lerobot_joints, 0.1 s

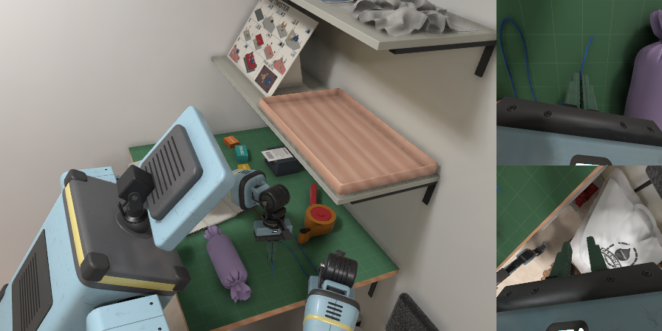R joints 116 47 -66 96 -90 94 -13, 576 -242 913, 13 22 -97, 86 -51 0, 26. L joints 118 14 -74 82 -92 94 -38, 547 -2 874, -3 -19 -98, -96 27 -2, 2. Torso joints 304. Base. Camera 25 -762 1861, 39 72 -58, 90 -43 7
{"right_j1.pos": 115.9, "right_j2.pos": 47.4, "right_j3.pos": -65.8, "right_j4.pos": 95.5, "right_j5.pos": -90.4, "right_j6.pos": 94.2, "right_j7.pos": -12.5, "right_grip.pos": 24, "left_j1.pos": 117.8, "left_j2.pos": 13.6, "left_j3.pos": -74.4, "left_j4.pos": 82.5, "left_j5.pos": -91.8, "left_j6.pos": 94.1, "left_j7.pos": -37.8, "left_grip.pos": 2, "t1.pos": 303.6, "forward.pos": 0.0, "left.pos": 0.0, "turn_left.pos": 0.0}

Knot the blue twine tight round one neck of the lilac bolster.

{"right_j1.pos": 117.1, "right_j2.pos": 38.3, "right_j3.pos": -67.7, "right_j4.pos": 87.8, "right_j5.pos": -93.7, "right_j6.pos": 93.7, "right_j7.pos": -11.7, "right_grip.pos": 24, "left_j1.pos": 117.2, "left_j2.pos": 16.4, "left_j3.pos": -73.1, "left_j4.pos": 87.5, "left_j5.pos": -89.5, "left_j6.pos": 95.1, "left_j7.pos": -39.3, "left_grip.pos": 0, "t1.pos": 303.6, "forward.pos": -0.1, "left.pos": 0.1, "turn_left.pos": 0.0}
